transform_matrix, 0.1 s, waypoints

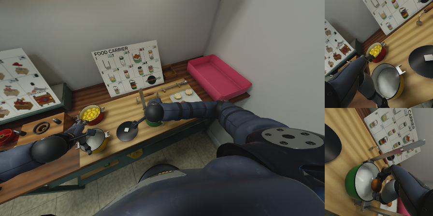R 438 -108 87, 5 -37 -93, 99 13 0, 32, tips 15 22 124, 24 70 125, 6 68 125, -10 42 58, -22 40 53. L 400 255 97, -1 0 -100, -99 -12 1, 96, tips 15 35 108, 21 -128 109, 4 -129 110, -12 -129 106, -29 -121 88. Head -19 56. Camera 118 -23 618, 53 -18 -83, -33 -95 0
right matrix: -0.119 0.992 0.048 0.438 0.921 0.128 -0.367 -0.108 -0.371 0.000 -0.929 0.087; gripper: 0.032; thumb: 0.015 0.022 0.124; index: 0.024 0.070 0.125; middle: 0.006 0.068 0.125; ring: -0.010 0.042 0.058; little: -0.022 0.040 0.053
left matrix: 0.119 -0.993 -0.008 0.400 -0.993 -0.119 -0.004 0.255 0.003 0.009 -1.000 0.097; gripper: 0.096; thumb: 0.015 0.035 0.108; index: 0.021 -0.128 0.109; middle: 0.004 -0.129 0.110; ring: -0.012 -0.129 0.106; little: -0.029 -0.121 0.088
head: -0.332 0.976

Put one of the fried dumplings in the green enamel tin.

right matrix: -0.131 0.990 0.045 0.438 0.918 0.138 -0.372 -0.113 -0.374 -0.007 -0.927 0.063; gripper: 0.019; thumb: 0.015 0.027 0.123; index: 0.023 0.068 0.125; middle: 0.006 0.066 0.124; ring: -0.010 0.041 0.058; little: -0.021 0.040 0.053
left matrix: 0.109 -0.994 -0.009 0.400 -0.994 -0.109 0.003 0.255 -0.004 0.009 -1.000 0.097; middle: 0.004 -0.128 0.111; ring: -0.012 -0.128 0.107; little: -0.030 -0.123 0.085
